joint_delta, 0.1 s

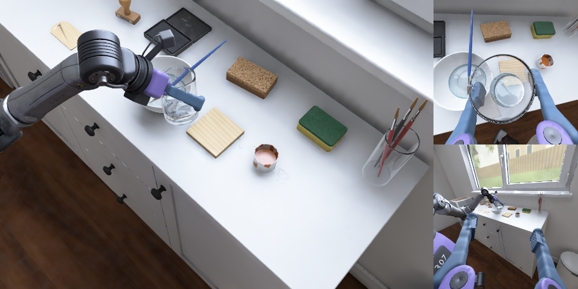R joints 34 32 -11 122 -76 65 -8, 426 -99 1117, 13 99 -7, 92 -15 -36, 100. L joints -3 49 34 116 -137 94 49, 430 581 940, 56 25 -79, 71 -63 31, 85. Torso joints 182. Camera 473 62 1638, 3 50 -87, 100 -3 2

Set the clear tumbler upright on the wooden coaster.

R499500501500500500500500 L486505498492517457428490
